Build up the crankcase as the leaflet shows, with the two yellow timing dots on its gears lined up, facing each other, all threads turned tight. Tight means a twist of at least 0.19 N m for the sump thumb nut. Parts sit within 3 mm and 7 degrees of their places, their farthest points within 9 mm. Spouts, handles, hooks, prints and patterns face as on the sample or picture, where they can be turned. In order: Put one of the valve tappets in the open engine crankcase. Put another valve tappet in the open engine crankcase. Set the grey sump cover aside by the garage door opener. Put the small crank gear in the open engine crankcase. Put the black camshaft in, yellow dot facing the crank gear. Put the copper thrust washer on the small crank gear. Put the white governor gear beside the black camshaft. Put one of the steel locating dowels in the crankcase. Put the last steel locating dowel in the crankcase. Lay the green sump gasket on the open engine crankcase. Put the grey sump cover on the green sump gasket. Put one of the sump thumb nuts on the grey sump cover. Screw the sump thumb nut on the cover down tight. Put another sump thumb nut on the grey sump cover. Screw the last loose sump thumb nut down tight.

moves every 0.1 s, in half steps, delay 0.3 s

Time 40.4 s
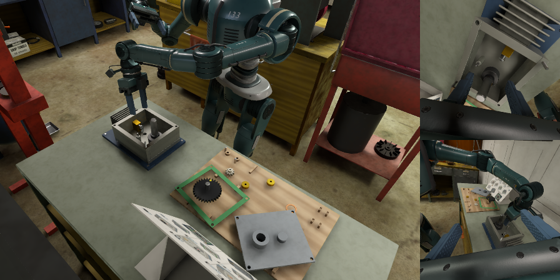C544 R443615527540525412422459453110e450659614 L437663459508594467541527587059e499603441

L543484447483474522500
L545488443483476522500
L547492443483476522500
L547494441485476524500
L550496438485476524500
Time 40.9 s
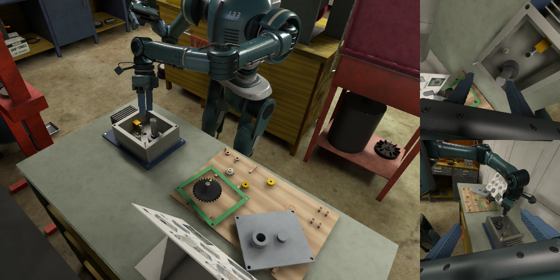C544 R443615527540525412422459453110e450659614 L447657446498589454512546588059e511599429

L552498436485476524500
L554500436487478525500
L557502432489478525500
L559502431489476527500
L561504427491476527500
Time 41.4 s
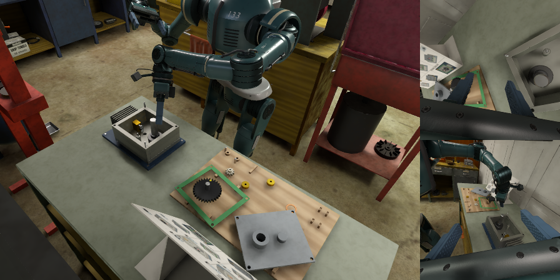C544 R443615527540525412422459453110e450659614 L460656429489580441482556581059e527598418

L566508425491476525500
L568508422493474525500
L570508422495474526500
L572508420499474526500
L574510418499474524500
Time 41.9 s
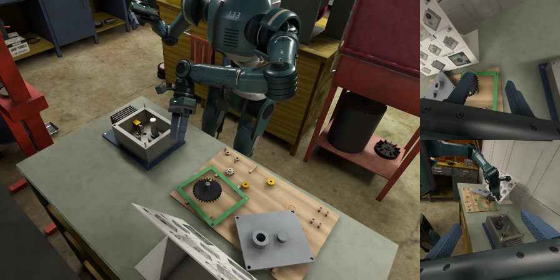C544 R443615527540525412422459453110e450659614 L477657410484572432451554569059e550601410

L574510418501472522500e594506509
L574510418503472523500e587502513
L574508418506472521500
L576510421506472519500
L576512421506470517500
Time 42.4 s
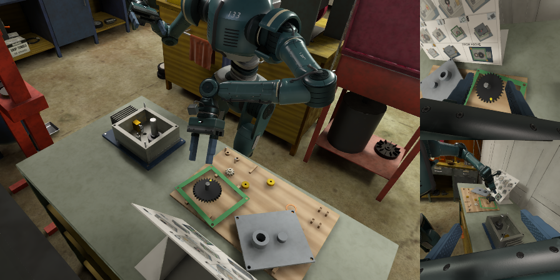C544 R443615527540525412422459453110e450659614 L496659388485569429425539554059e576604411

L576512421508468515500
L576512421508468513500
L576514423508468513500
L576518425508468515500
L572522426506468515500
